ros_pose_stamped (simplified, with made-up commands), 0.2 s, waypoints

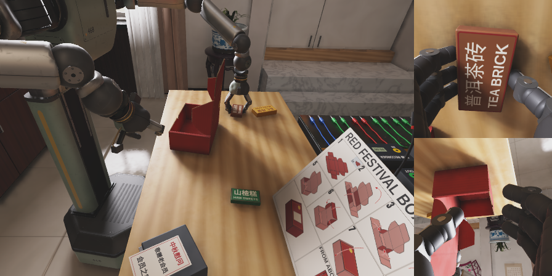R 374 -262 192, 9 64 -76, -99 13 -1, 42, tips 0 -31 145, 23 29 147, 0 29 146, -23 28 147. L 627 235 21, 0 0 -100, 100 -4 0, 51, tips 0 35 145, 23 -34 147, 0 -34 147, -23 -34 147. Base. Camera 619 -817 586, -10 81 -58, 99 15 3
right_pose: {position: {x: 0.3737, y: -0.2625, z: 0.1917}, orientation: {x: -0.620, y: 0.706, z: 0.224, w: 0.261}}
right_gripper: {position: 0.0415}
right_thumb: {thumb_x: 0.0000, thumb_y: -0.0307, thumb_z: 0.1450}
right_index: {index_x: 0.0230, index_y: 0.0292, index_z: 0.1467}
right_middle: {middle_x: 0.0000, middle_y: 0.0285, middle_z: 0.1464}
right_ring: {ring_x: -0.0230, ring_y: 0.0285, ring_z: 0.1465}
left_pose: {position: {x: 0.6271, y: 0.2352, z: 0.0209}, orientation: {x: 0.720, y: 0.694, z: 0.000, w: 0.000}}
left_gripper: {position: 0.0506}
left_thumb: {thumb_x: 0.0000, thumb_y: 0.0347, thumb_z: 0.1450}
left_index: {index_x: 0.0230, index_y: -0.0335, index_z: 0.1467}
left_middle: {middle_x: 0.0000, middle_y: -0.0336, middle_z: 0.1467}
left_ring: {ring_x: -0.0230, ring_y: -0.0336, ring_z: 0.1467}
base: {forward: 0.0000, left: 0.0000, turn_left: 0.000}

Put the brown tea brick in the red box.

right_pose: {position: {x: 0.3737, y: -0.2626, z: 0.1917}, orientation: {x: -0.620, y: 0.706, z: 0.224, w: 0.261}}
right_gripper: {position: 0.0409}
right_thumb: {thumb_x: 0.0000, thumb_y: -0.0297, thumb_z: 0.1450}
right_index: {index_x: 0.0230, index_y: 0.0294, index_z: 0.1467}
right_middle: {middle_x: 0.0000, middle_y: 0.0278, middle_z: 0.1464}
right_ring: {ring_x: -0.0230, ring_y: 0.0278, ring_z: 0.1465}
left_pose: {position: {x: 0.6251, y: 0.2351, z: 0.0601}, orientation: {x: 0.719, y: 0.695, z: 0.001, w: 0.001}}
left_gripper: {position: 0.0360}
left_thumb: {thumb_x: 0.0000, thumb_y: 0.0244, thumb_z: 0.1432}
left_index: {index_x: 0.0230, index_y: -0.0276, index_z: 0.1459}
left_middle: {middle_x: 0.0000, middle_y: -0.0277, middle_z: 0.1459}
left_ring: {ring_x: -0.0230, ring_y: -0.0277, ring_z: 0.1459}
base: {forward: 0.0000, left: 0.0001, turn_left: 0.000}
